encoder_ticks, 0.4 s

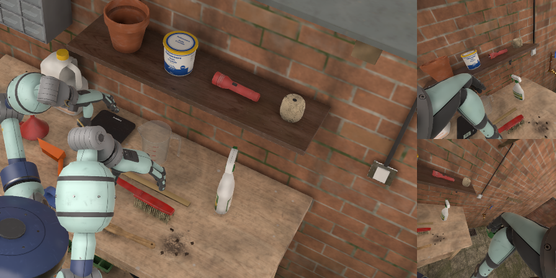R joints 166 7 -92 59 -57 111 -123, 314 3 697, 0 0 -100, 100 0 0, 96, tips 15 -12 123, 21 106 124, 4 106 125, -13 107 122. L joints 23 105 46 121 103 -109 75, 302 392 516, 27 -16 -95, -79 -59 -13, 96, tips 15 12 123, 21 -106 124, 4 -106 125, -13 -107 122. Torso joints 440. Camera 109 -880 1850, 27 62 -73, 95 -29 10
3937,2130,999,2721,1394,3310,652,96,15,-12,123,21,106,124,4,106,125,-13,107,122,2307,3239,2569,3428,3214,803,2902,96,15,12,123,21,-106,124,4,-106,125,-13,-107,122,440

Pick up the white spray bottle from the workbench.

3937,2130,999,2721,1394,3310,652,96,15,-12,123,21,106,124,4,106,125,-13,107,122,2331,2964,2535,3568,3056,722,3008,96,15,12,123,21,-106,124,4,-106,125,-13,-107,122,440
